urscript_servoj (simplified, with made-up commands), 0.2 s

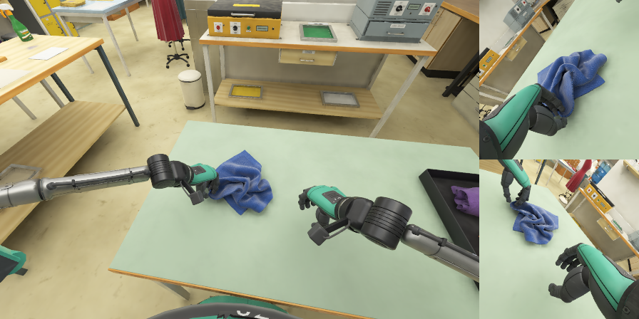R joints 21 63 -52 134 23 -57 45, 364 -132 887, 4 2 -100, 91 42 5, 40, tips 15 20 124, 21 74 125, 4 75 125, -13 75 122, -28 77 109. L joints 50 62 -81 111 42 -37 30, 429 165 826, 0 0 -100, -83 56 0, 11, tips 15 -34 125, 21 -60 126, 4 -59 126, -13 -59 122, -28 -62 109. Torso joints 328. Base. Head 9 46. Camera 100 12 1382, 65 10 -75, 15 -99 -1
right: servoj([0.3721, 1.0944, -0.9134, 2.3317, 0.4098, -0.9890, 0.7832])
right: rq_move(149)
right: set_thumb([0.015, 0.020, 0.124])
right: set_index([0.021, 0.074, 0.125])
right: set_middle([0.004, 0.075, 0.125])
right: set_ring([-0.013, 0.075, 0.122])
right: set_little([-0.028, 0.077, 0.109])
left: servoj([0.8718, 1.0757, -1.4100, 1.9393, 0.7293, -0.6487, 0.5220])
left: rq_move(227)
left: set_thumb([0.015, -0.034, 0.125])
left: set_index([0.021, -0.060, 0.126])
left: set_middle([0.004, -0.059, 0.126])
left: set_ring([-0.013, -0.059, 0.122])
left: set_little([-0.028, -0.062, 0.109])
set_torso([0.328])
set_base([0.000, 0.000, 0.0000])
set_head([0.1504, 0.8005])

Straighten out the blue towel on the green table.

left: servoj([0.8701, 1.0684, -1.4106, 1.9306, 0.7275, -0.6466, 0.5213])
left: rq_move(255)
left: set_thumb([0.015, -0.040, 0.124])
left: set_index([0.021, -0.052, 0.126])
left: set_middle([0.004, -0.053, 0.125])
left: set_ring([-0.013, -0.053, 0.122])
left: set_little([-0.028, -0.057, 0.109])
